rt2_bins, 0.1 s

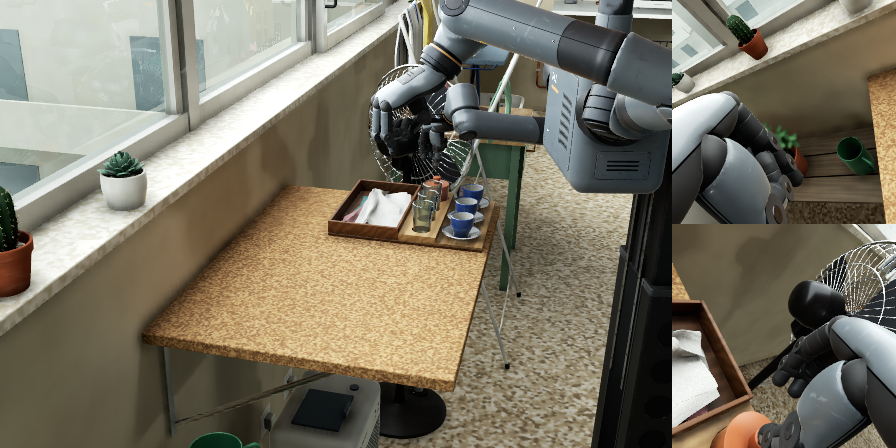R 326 -483 133, 3 -10 -99, 34 -94 11, 35, tips 17 21 123, 26 72 125, 6 72 125, -13 40 66. L 460 313 410, 1 0 -100, -96 -27 0, 0, tips 23 -44 81, 23 -47 124, 6 -44 75, -13 -40 67. Base. Camera 520 1535 794, 2 -92 -39, -100 -3 0

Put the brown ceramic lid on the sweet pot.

0 128 128 128 128 128 128 161 128 128 128 128 128 128 128 128 128 128 128 128 128 128 128 128 128 128 255 128 128 128 128 128 128 128 128 128 128 128 128 128 128 128
